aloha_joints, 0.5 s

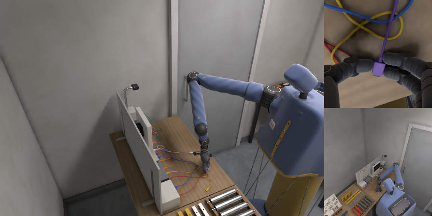R joints 94 43 -124 128 -57 -10 -76, 514 -175 5, -8 13 -99, -43 -90 -8, 16, tips 0 -19 159, 15 18 159, -15 21 162. Torso joints 739. Base. Camera 1003 972 1389, -12 -82 -56, -99 17 -3
[1.642, 0.749, -2.159, 2.226, -0.989, -0.180, -1.326, 0.10, 0.000, -0.019, 0.159, 0.015, 0.018, 0.159, -0.015, 0.021, 0.162, 0.739, 0.000, 0.000, 0.000]

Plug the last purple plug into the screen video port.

[1.642, 0.758, -2.158, 2.232, -0.986, -0.185, -1.330, 0.09, 0.000, -0.018, 0.158, 0.015, 0.019, 0.161, -0.015, 0.016, 0.160, 0.739, 0.000, 0.000, 0.000]
